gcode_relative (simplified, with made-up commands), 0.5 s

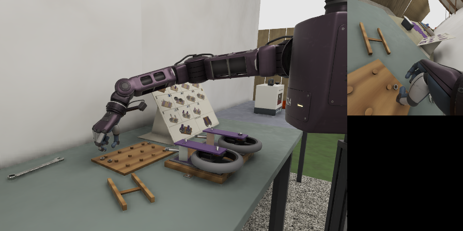R 597 -147 47, 0 1 -100, 42 91 1, 13, tips 14 21 90, 14 57 91, 5 37 63, -8 34 56, -18 33 50. Base. Camera 347 536 307, 7 -98 -21, -100 -8 1

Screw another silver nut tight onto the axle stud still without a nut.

G91 G1 X-0.5 Y0.4 Z-6.6 A-0.4 B0.1 C-2.0 S13.1
